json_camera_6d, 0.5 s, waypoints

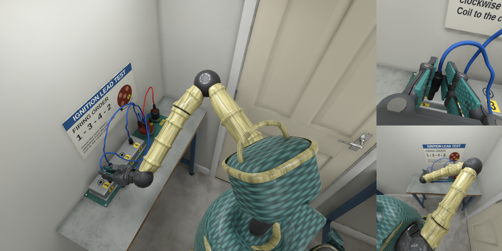R -389 222 1075, -86 2 51, 40 -60 70, 19. Base. Camera 1129, 3 -65 -76
{"arm": {"position": [-0.389, 0.222, 1.075], "rotation": [-0.313, -0.801, -0.510, 0.397, -0.598, 0.696], "gripper": 0.019}, "base": [0.000, 0.000, 0.000]}

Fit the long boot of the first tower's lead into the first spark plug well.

{"arm": {"position": [-0.421, 0.219, 1.087], "rotation": [-0.251, -0.675, -0.693, 0.230, -0.737, 0.635], "gripper": 0.000}, "base": [0.000, 0.000, 0.000]}
